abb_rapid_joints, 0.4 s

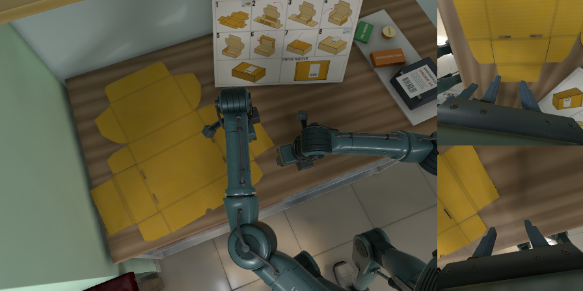R joints 74 -14 -73 57 59 -96 -105, 499 127 894, 13 -1 -99, -17 -99 -1, 60. L joints 79 26 -63 51 79 -98 -77, 610 220 937, -3 -20 -98, 99 -17 0, 40. Torso joints 366. Base. Camera 328 429 1793, 30 -14 -94, -40 -91 0
T_ROB_R: MoveAbsJ [74.3,-13.7,-73.4,56.8,58.7,-95.6,-104.7], vmax, fine, tool0;
T_ROB_R: g_MoveTo 60.1;
T_ROB_L: MoveAbsJ [78.7,26.2,-62.8,51.5,79.3,-97.8,-77.0], vmax, fine, tool0;
T_ROB_L: g_MoveTo 39.6;
Set_torso [366.3];
Set_base [0.0,0.0,0.0];

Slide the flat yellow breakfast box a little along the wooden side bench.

T_ROB_R: MoveAbsJ [74.2,-13.5,-73.3,57.2,58.7,-95.6,-104.6], vmax, fine, tool0;
T_ROB_L: MoveAbsJ [78.7,26.2,-62.9,51.6,79.3,-97.9,-76.9], vmax, fine, tool0;
Set_base [47.3,66.9,7.5];
